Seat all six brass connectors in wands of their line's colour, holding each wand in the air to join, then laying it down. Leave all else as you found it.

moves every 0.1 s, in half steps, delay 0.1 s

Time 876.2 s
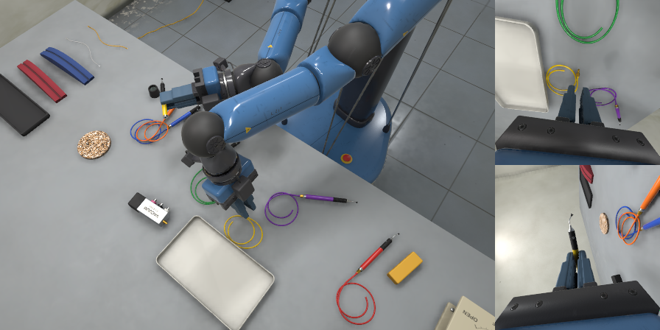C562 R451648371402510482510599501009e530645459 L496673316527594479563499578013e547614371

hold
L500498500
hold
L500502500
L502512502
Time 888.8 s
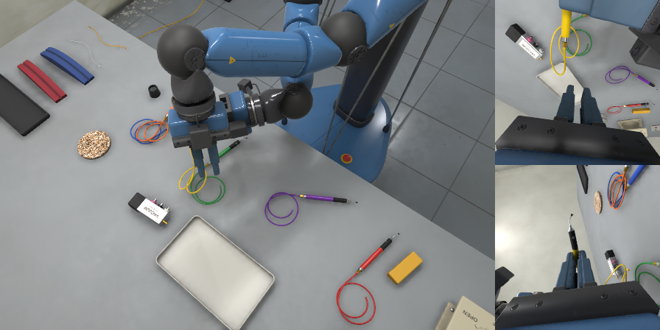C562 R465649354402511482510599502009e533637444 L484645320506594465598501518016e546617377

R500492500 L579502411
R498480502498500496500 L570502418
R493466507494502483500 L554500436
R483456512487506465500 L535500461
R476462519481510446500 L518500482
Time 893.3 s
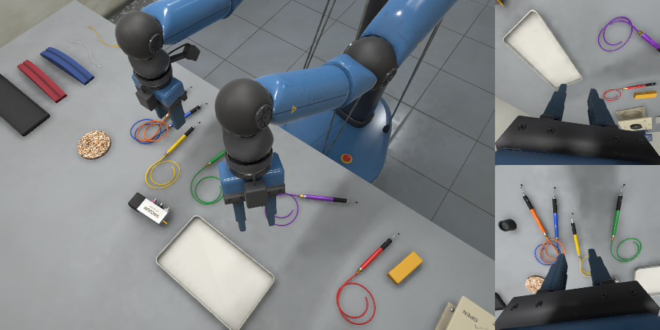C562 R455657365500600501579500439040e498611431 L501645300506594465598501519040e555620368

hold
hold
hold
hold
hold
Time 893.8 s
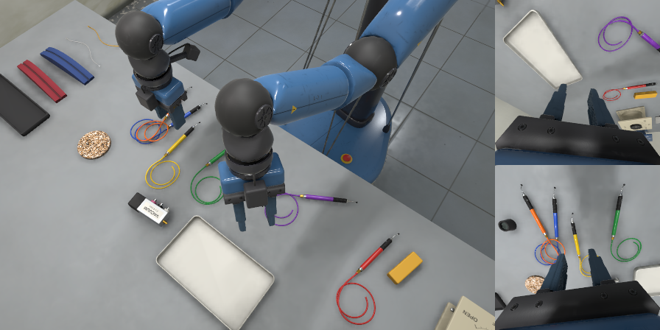C562 R455657365500600501579500439040e498611431 L501645300506594465598501519040e555620368

done
